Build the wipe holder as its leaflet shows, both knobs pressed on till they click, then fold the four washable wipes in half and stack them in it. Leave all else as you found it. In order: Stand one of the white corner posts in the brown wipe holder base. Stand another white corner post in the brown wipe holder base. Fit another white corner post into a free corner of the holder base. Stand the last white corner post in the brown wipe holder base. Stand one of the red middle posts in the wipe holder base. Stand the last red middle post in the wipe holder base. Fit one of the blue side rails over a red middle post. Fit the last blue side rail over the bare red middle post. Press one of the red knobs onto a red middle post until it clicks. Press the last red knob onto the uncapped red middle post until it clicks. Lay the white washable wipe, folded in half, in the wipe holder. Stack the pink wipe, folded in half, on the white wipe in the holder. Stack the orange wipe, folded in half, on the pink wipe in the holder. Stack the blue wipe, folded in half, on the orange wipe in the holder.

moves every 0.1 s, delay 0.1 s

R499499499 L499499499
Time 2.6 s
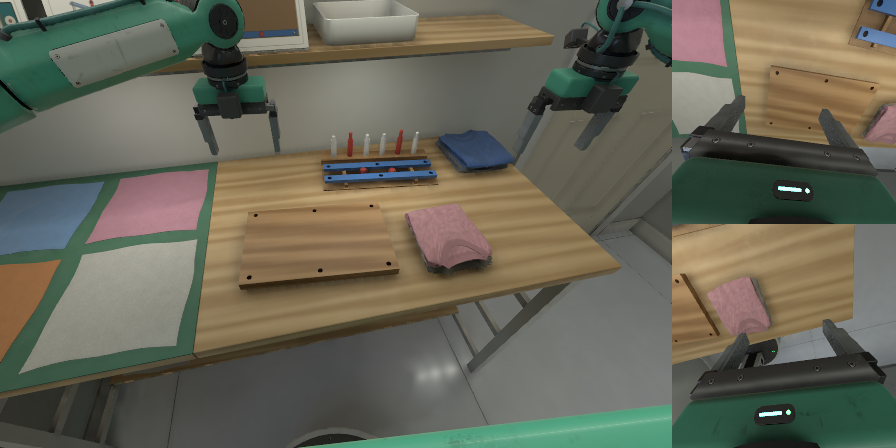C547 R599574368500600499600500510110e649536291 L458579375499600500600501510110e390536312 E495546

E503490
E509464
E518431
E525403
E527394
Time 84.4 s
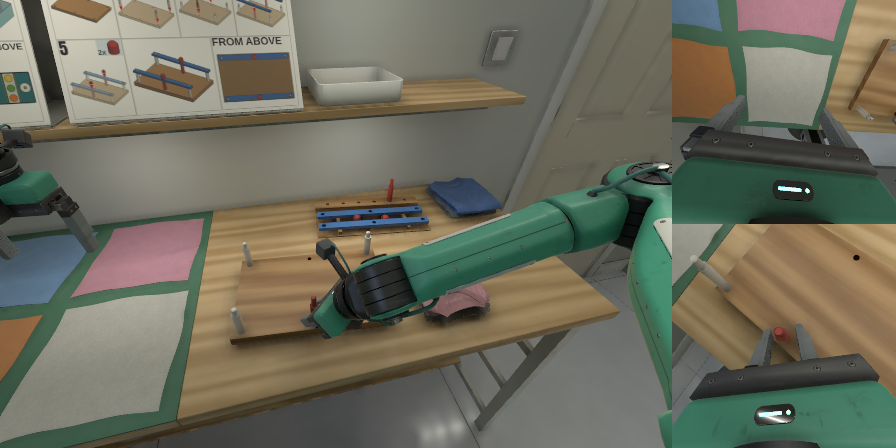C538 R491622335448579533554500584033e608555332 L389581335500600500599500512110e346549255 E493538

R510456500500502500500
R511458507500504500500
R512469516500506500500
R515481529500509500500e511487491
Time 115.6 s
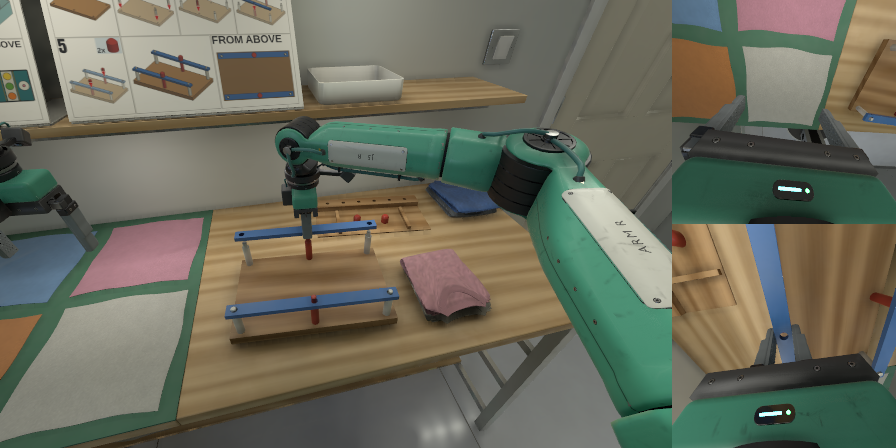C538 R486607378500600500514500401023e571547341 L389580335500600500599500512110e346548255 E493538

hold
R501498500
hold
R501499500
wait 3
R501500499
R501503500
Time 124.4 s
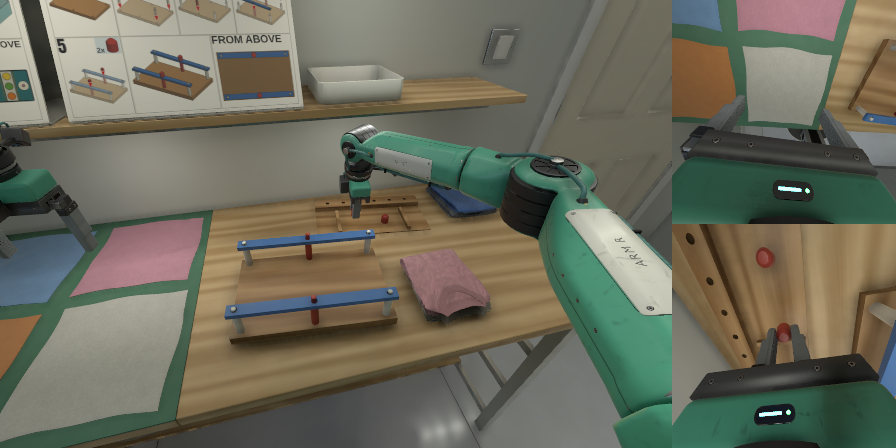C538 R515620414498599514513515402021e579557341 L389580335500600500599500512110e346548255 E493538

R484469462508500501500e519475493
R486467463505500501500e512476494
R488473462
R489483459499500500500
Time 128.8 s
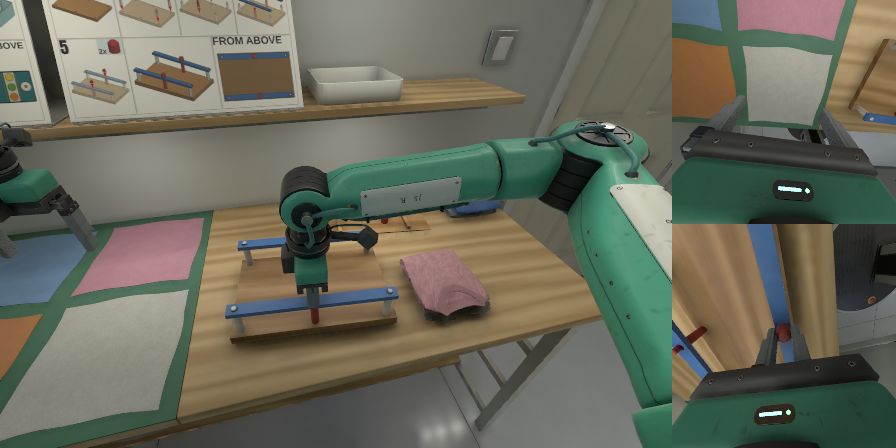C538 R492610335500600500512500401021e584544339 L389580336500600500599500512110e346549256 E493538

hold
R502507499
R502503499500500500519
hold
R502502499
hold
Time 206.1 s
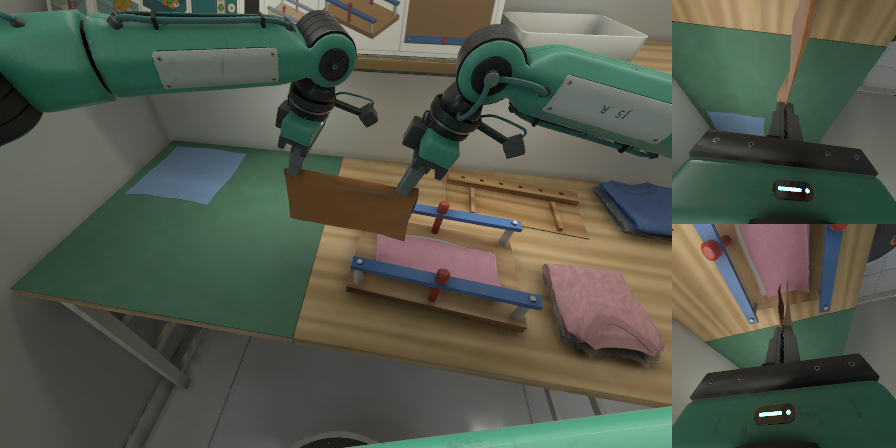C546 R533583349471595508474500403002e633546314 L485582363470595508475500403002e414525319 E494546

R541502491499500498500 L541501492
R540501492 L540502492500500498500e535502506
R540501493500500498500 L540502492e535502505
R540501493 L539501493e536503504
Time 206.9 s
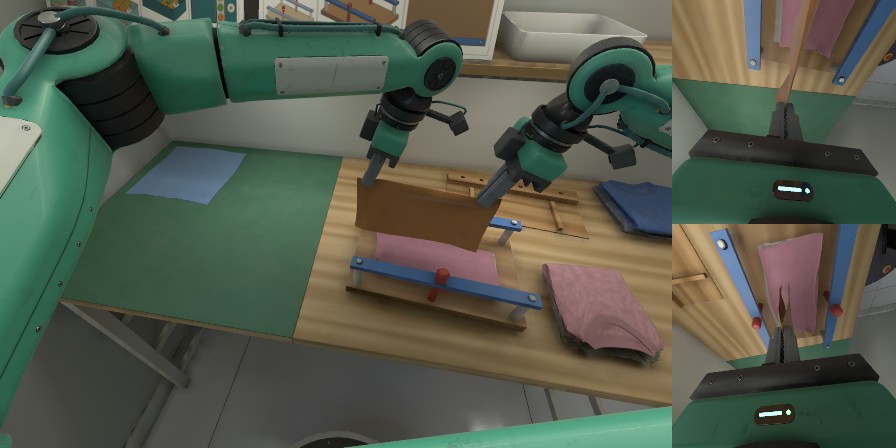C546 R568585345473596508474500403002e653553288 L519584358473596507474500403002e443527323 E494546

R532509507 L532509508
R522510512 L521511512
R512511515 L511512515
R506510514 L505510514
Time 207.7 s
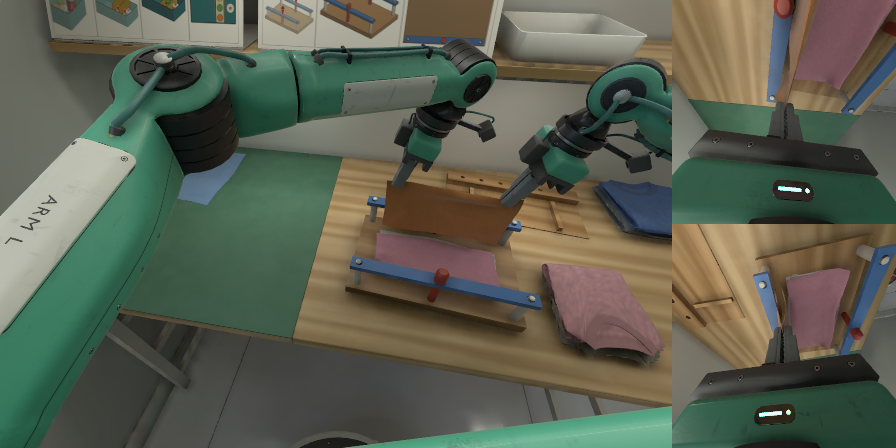C546 R581592353473596507475500403002e656556280 L533591366473596507475500403002e462534323 E494546

hold
hold
R498499499 L498499499
R497499499 L498499499
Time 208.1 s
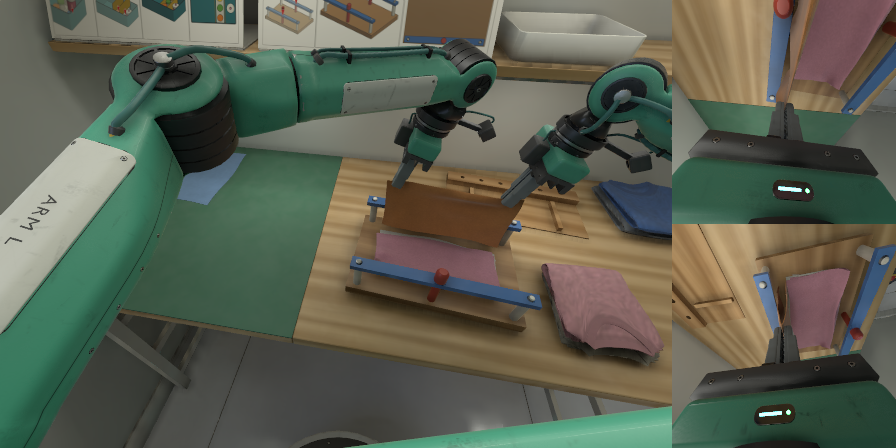C546 R581592353473596507474500403002e656556280 L533591366473596507475500403002e462534323 E494546

hold
hold
hold
hold
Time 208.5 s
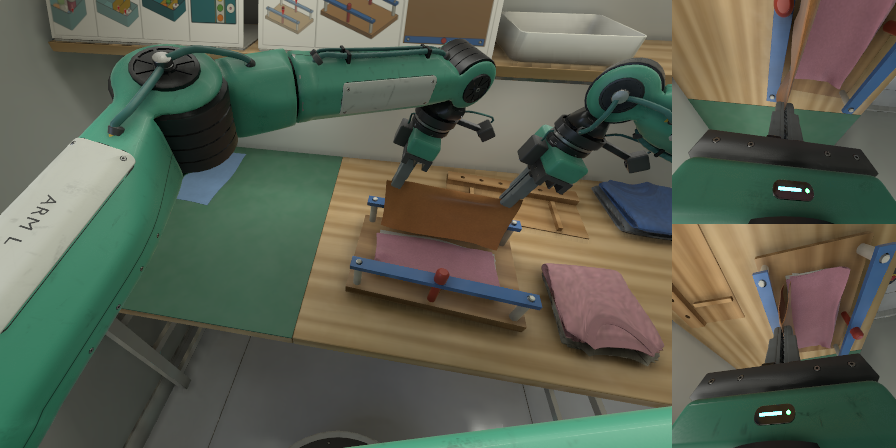C546 R581592353473596507474500403002e656556280 L532591366473596507475500403002e462534323 E494546

hold
hold
hold
hold
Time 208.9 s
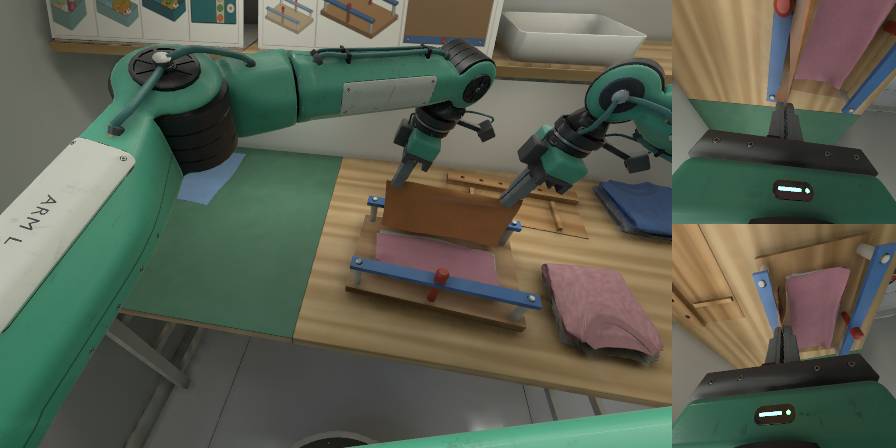C546 R581592353473596507474500403002e656556280 L532591366473596507475500403002e462534323 E494546

hold
hold
hold
hold
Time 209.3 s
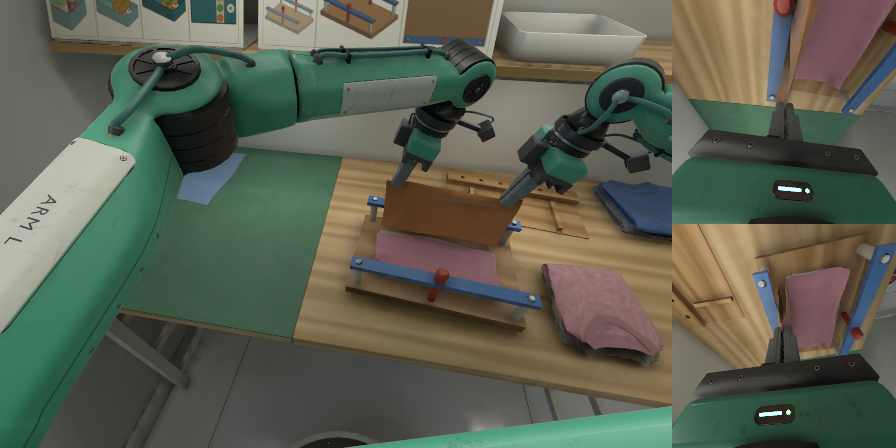C546 R581592353473596507474500403002e656556280 L532591366473596507475500403002e462534323 E494546

hold
hold
hold
hold
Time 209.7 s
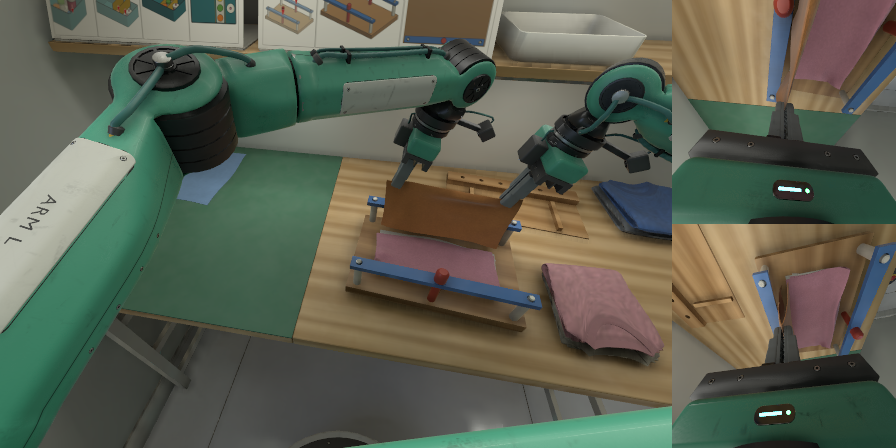C546 R581592353473596507474500403002e656556280 L532591366473596507475500403002e462534323 E494546

hold
hold
hold
R499501496 L498502496
R498503494 L497505493
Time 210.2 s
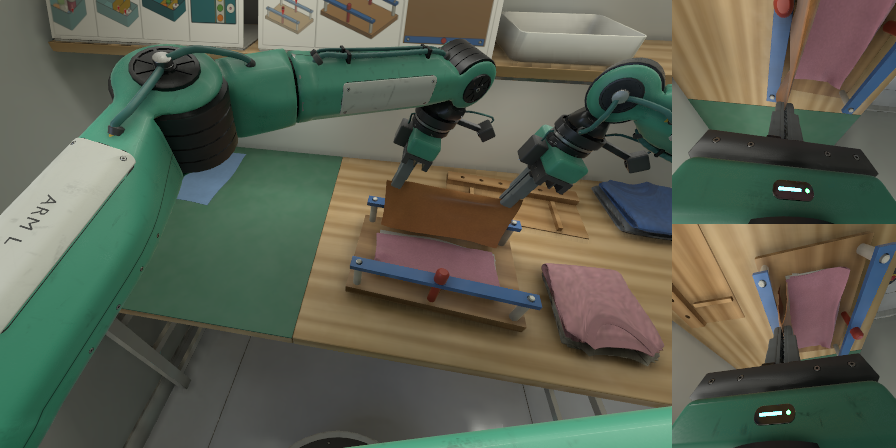C546 R581592353473596507474500403002e656556280 L532591366473596507475500403002e462534323 E494546

R497506491 L496508490500500499500
R496509489 L495509488
R496511486499500500500 L495510486e494502502
R496511485 L496511485e496503502
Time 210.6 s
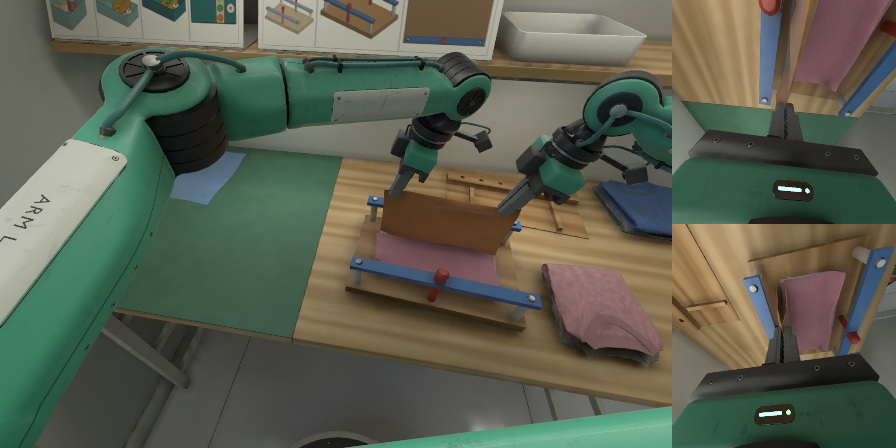C546 R580595349473596507474500403002e657556278 L531595362474596507475500403002e458535324 E494546

R496511484498500500500 L495511484499500501500e496504502
R495510483498500500500 L495511484498500501500e496505502
R494511483497500501500 L495511483497500501500
R495511484497500501500 L495512483496500500500
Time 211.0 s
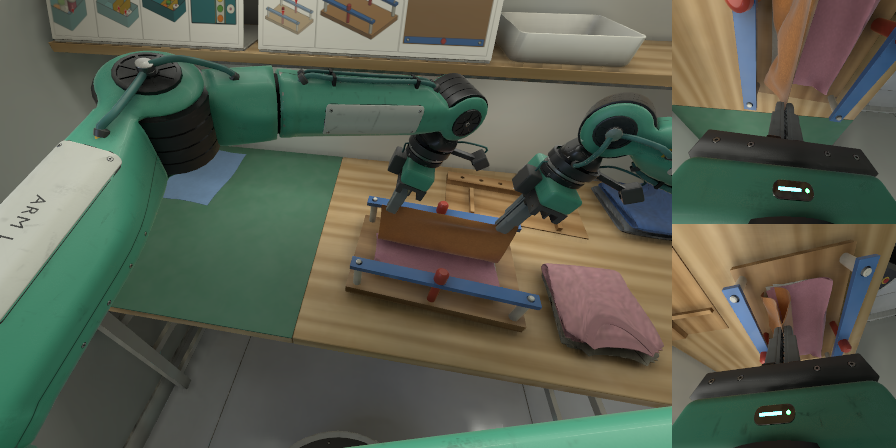C546 R578600343473596505474498403002e658557275 L530600356473596505475498403002e456536325 E494546

R496512484497500501500 L495512484496500501500
R495512484497500500500 L495512484496500501500
R495512484496500501500 L495512484497500501500
R495512484496500501500 L495512484497500501500
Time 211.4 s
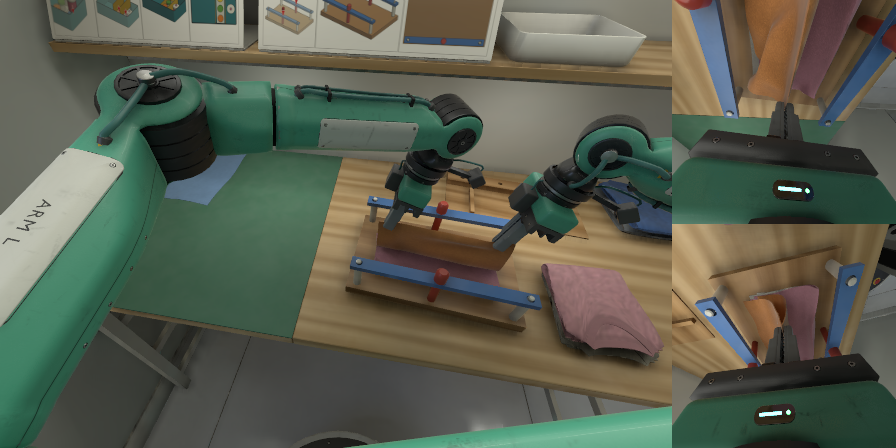C546 R577606337472596500474493404002e659558273 L528605349472596500475493404002e454539326 E494546

R496512485496500501500 L495512485496500501500
R496512485497499501500 L496513485496500501500
R496513485497500501500 L496513485496500501500e499507501
R496513486497500500500 L496513485497500501500
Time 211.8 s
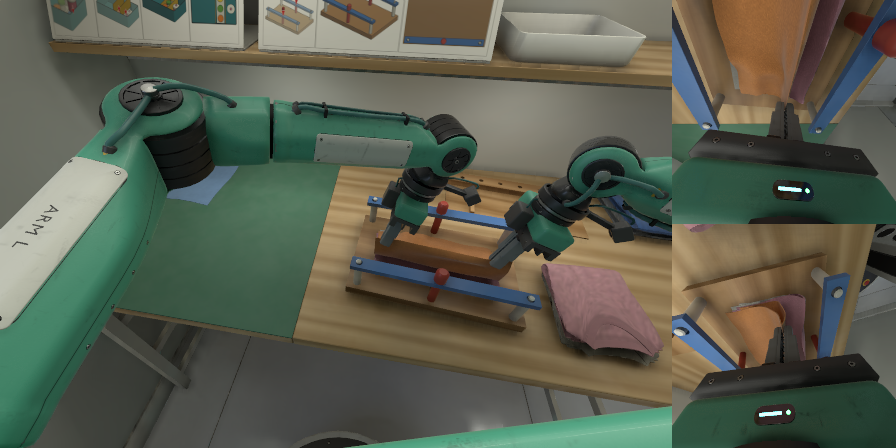C546 R575611330470595495475487404002e660559271 L526611343470595495475488404002e452542327 E494546

R496512487497500500500 L496512487497500500500
R496511489 L496512488498500500500
R497509491498500501500 L496509491498500500500
R498507493 L498507493
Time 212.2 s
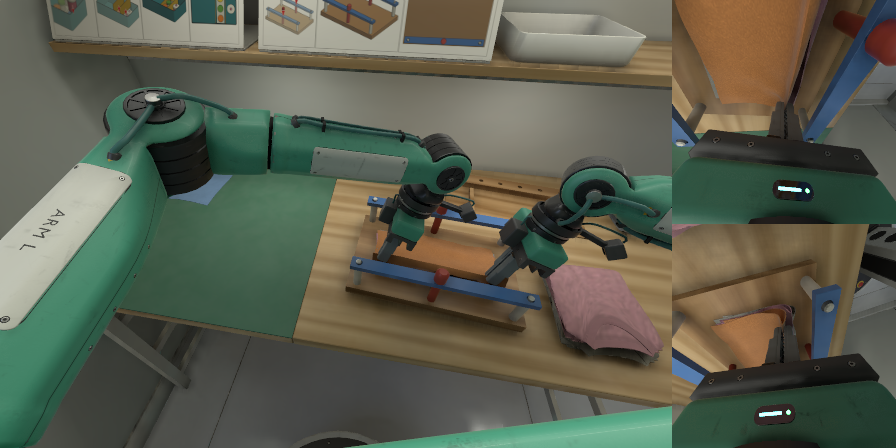C546 R574617326470595492475484405002e660560269 L525616339470595492475484404002e451545327 E494546

L499503496499500500500
L499501498
R499499499
hold
R499499499500500500517 L499499499500500500518
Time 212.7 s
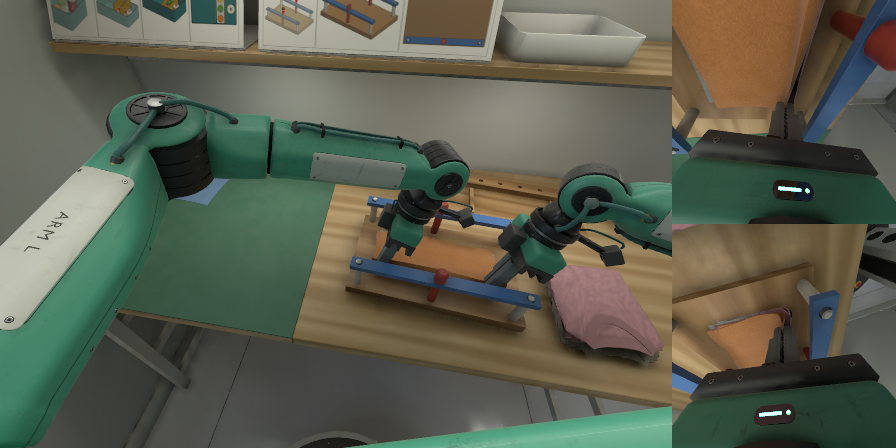C546 R574618325469595491475483405002e660560269 L525618338470595491475483405002e451547328 E494546

hold
hold
hold
L499498499
R501494499 L501494499
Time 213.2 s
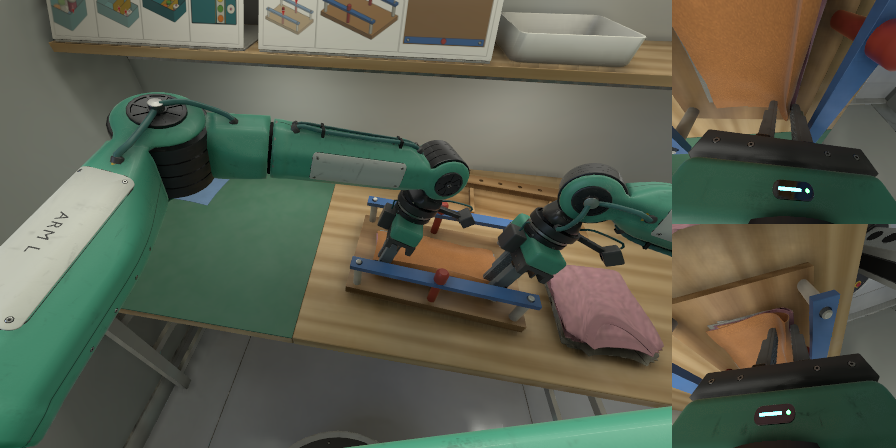C546 R574618325469595491475482405019e660560269 L525618338470595491475483405020e451547328 E494546

R503488500 L503488500
R505481501 L505481501
R506478501 L506478501
R504483500 L504484500
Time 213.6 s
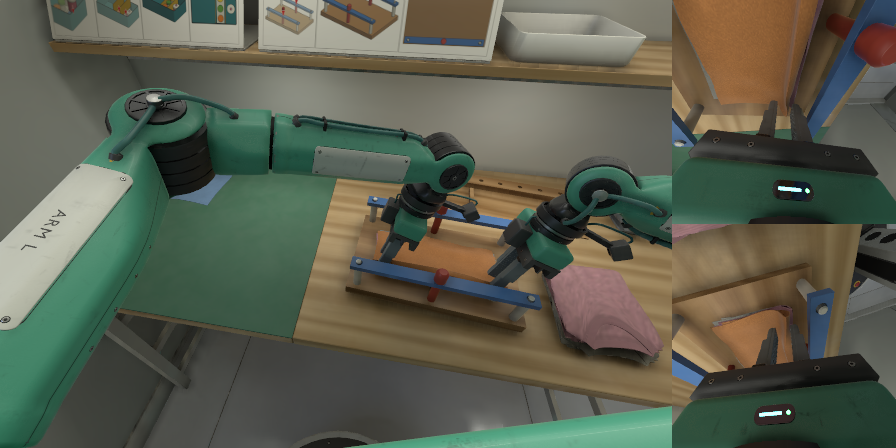C546 R575614325469595491475482405019e661560268 L526614338470595491475483405020e452545327 E494546

L501493499
hold
hold
R495495509502500499503 L495494509502500500503e500494499
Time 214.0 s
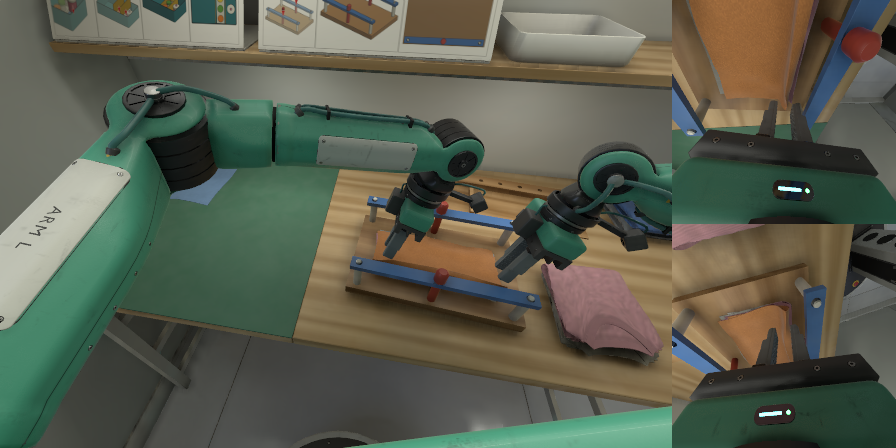C546 R576610326469595491475483405019e661559267 L527610338470595491475483405020e453543327 E494546

R490490518504500499505 L489489518504500500505e496490499
R482488525505500500500e492496528 L481487524506500500500e487488499
R475489525506500500503 L474489525506500500500
R466492523507500499500 L466491523506500500500
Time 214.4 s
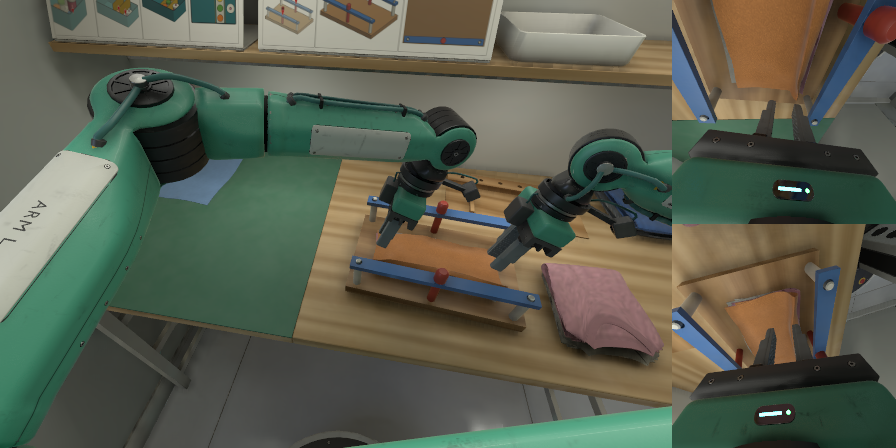C546 R573607332469595495475486404024e659559274 L524606345469595495475487404025e450539326 E494546

R458496518506500499500 L459495518506500500505
R453498516506500499500 L454498516506500499500e459494499
R451498515505500500505 L451499515505500499500e457494497
R451498515504500500500 L450498515504500500500e458495495
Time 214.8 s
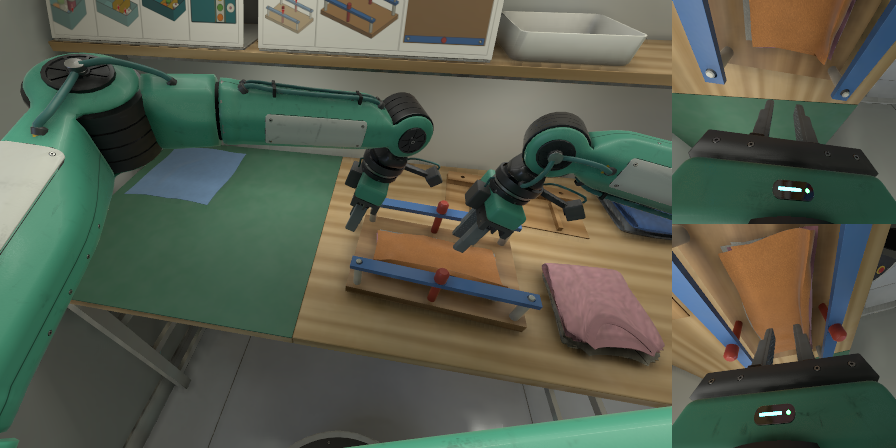C546 R557605341471596503475495403027e652557290 L508604353470595503475496403030e435536326 E494546

R451498515504500500500 L450498515503500500505e460497494
R451499516503500501500 L451499515502500501500e462500493
R451500516501500501505 L451500516e465500492
R452502516501500502500 L452502516501500501500
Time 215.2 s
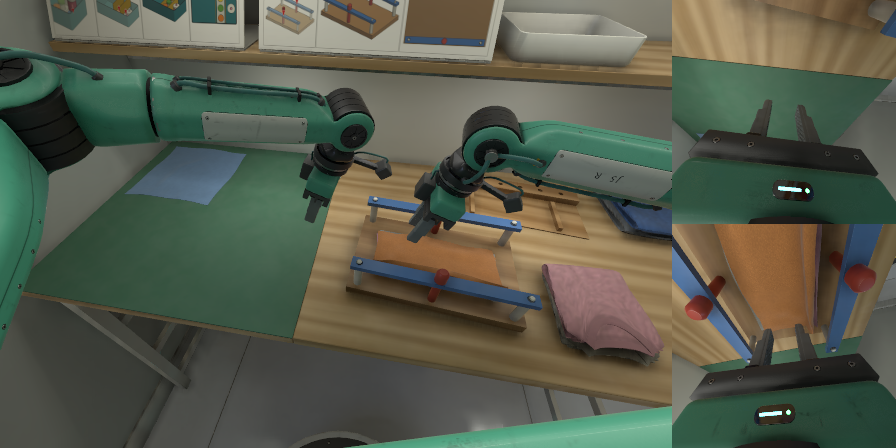C546 R537605347471595507475500403032e639556309 L488604360470595508475500403035e418534323 E494546

R452503516501500502500 L452503516501500502505
R452505517501500502500e460501532 L452505516
R452506517501500502500 L452506517500500502500e474504491
R453506518501500502500 L452507518501500502500
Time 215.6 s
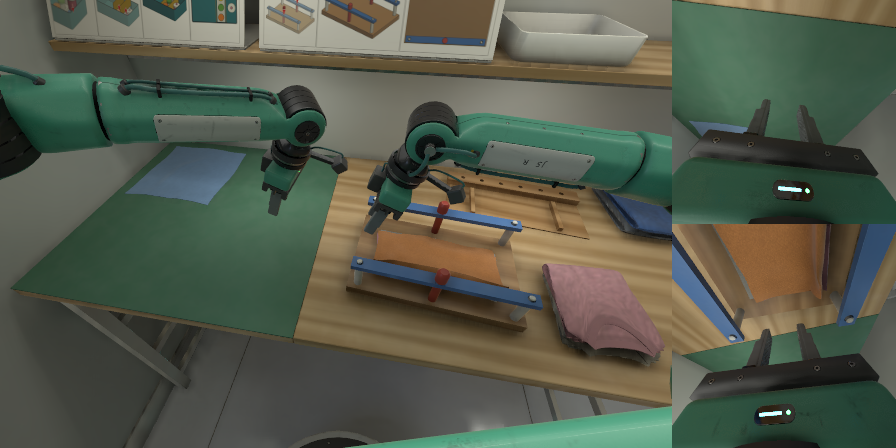C546 R517607354469595508475500403037e623556323 L468605367468594509475500403040e405535319 E494546

R455506518501500502503 L455506518501500502500
R456507518501500502500 L456507518501500502500
R457506520501501502500 L456506520501500502500
R458506522501501502500 L458506522501500502500e488505495
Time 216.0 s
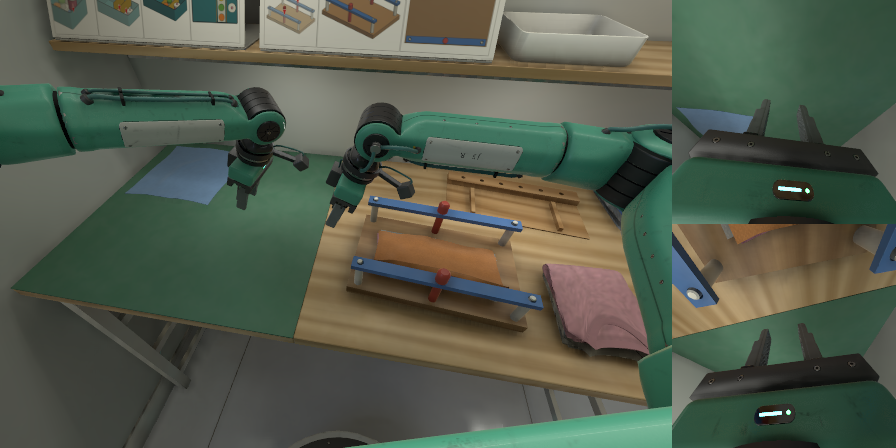C546 R498610362466594508475500403040e607558333 L449609375466594509475500403040e395537315 E494546

R459507523 L459506524e492505497
R461507525501500502500 L461507526501501502500
R462507528 L461508528
R463507530501501502500 L462508531501501502500
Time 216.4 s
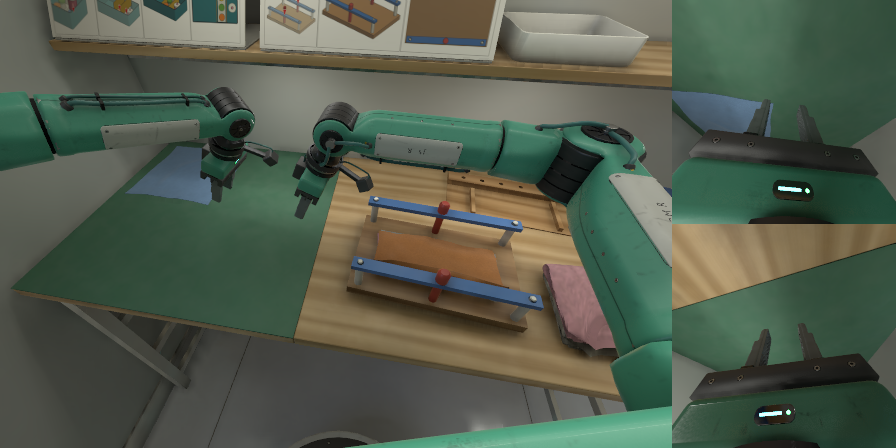C546 R481614372464593509475500403040e590560339 L432612385464593510475500403040e390540313 E494546

R463508531 L463508532
R465508532501501502500 L465508534501501501500
R466507533501502502500 L467508534501501501500e513513509
R470507532 L470508533501502502500e519513513
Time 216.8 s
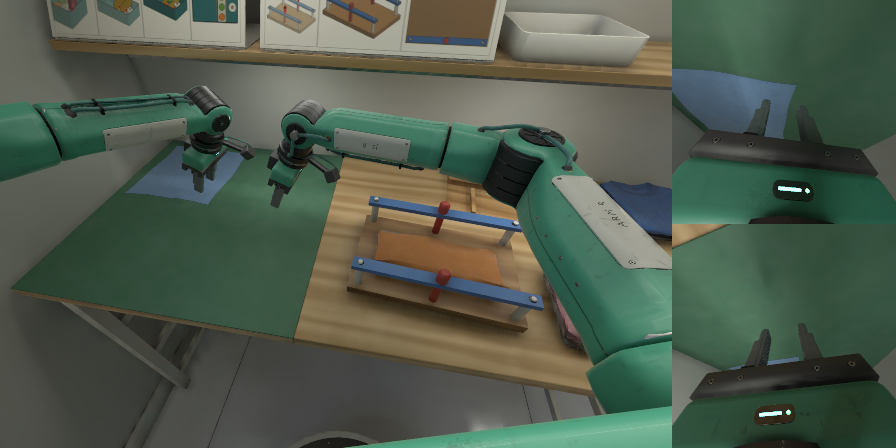C546 R466617385463592510474499404040e571564342 L417616399462592510474500404040e390545314 E494546

R474507529501501501500 L474507530
R480506524 L480506525
R486504518501501501500 L486504519501501501500
R493501510 L494501510
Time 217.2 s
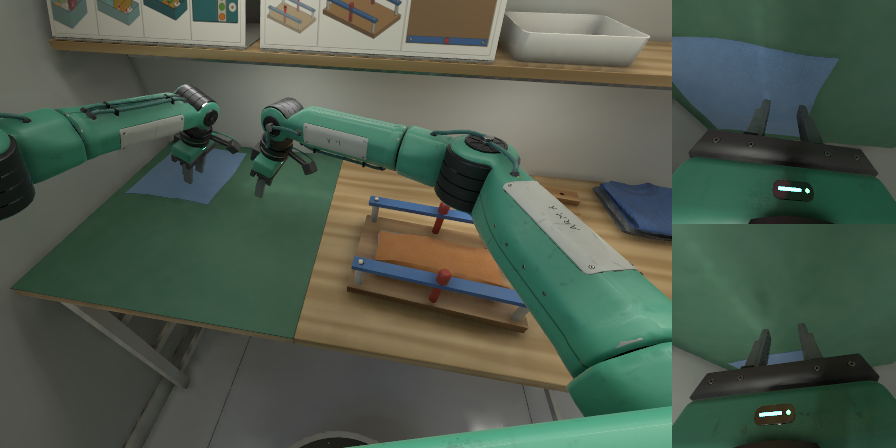C547 R454621397462592510472499404040e554566341 L405620411461592511472500404040e397550318 E494546

hold
hold
hold
hold
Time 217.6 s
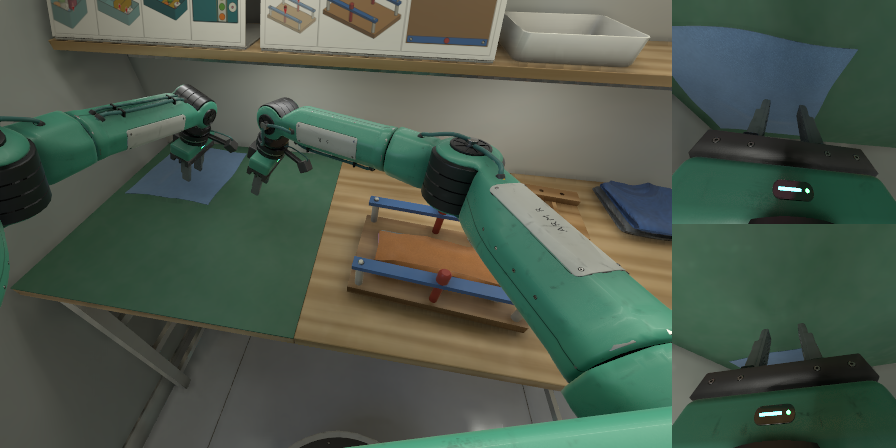C546 R452621400461592511472500404040e550567340 L403620414461591512471500404040e399552319 E494546

hold
R502499499
R503498499 L503498499
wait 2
R501499499
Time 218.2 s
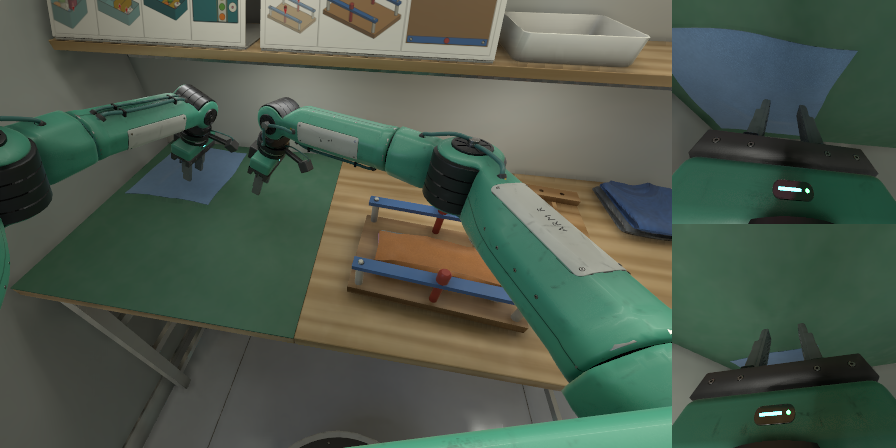C546 R452621400461591511471500404040e551567341 L404620414461591512471500404040e399552319 E494546

hold
B502501501
B510503506
B522507512
B533511519
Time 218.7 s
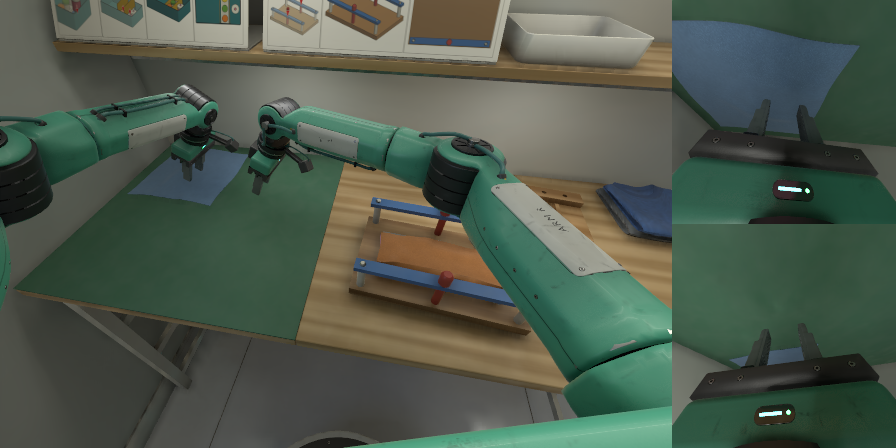C546 R452621400461591512471500404040e551567340 L403619415460591512471500404040e399552320 E494546

B540513522
B541514523
B537512521
B527509516
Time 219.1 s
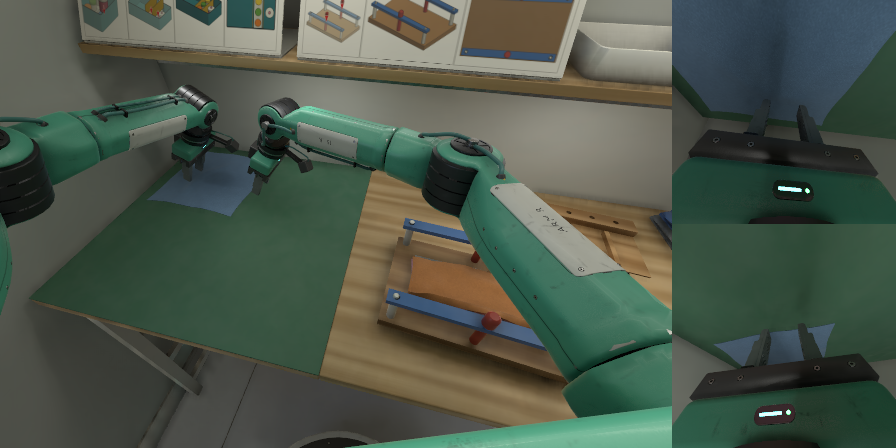C547 R452622400461592511471499404040e552567337 L404621414461591512471500404040e401552317 E494546

B515505509
hold
hold
hold
